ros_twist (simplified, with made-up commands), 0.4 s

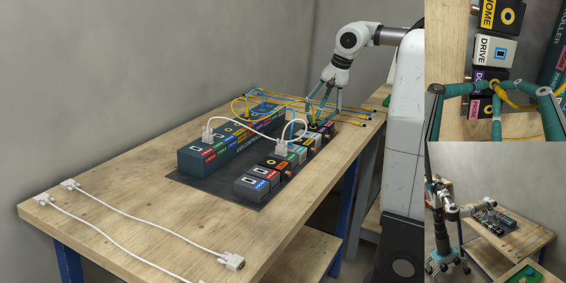R 382 -562 75, 29 -7 -96, 90 -33 29, 19, tips 0 -19 199, 12 8 202, -11 9 202. Base. Camera -21 609 532, 53 -74 -41, -82 -58 0

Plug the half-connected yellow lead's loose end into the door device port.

twist: {linear: {x: 0.006, y: -0.001, z: -0.002}, angular: {x: 0.16, y: 0.46, z: 0.01}}
gripper: {position: 0.004}
thumb: {thumb_x: 0.000, thumb_y: 0.000, thumb_z: 0.000}
index: {index_x: 0.000, index_y: 0.000, index_z: 0.000}
middle: {middle_x: 0.000, middle_y: 0.000, middle_z: 0.000}
cmd_vel: {linear: {x: 0.000, y: 0.000}, angular: {z: 0.000}}
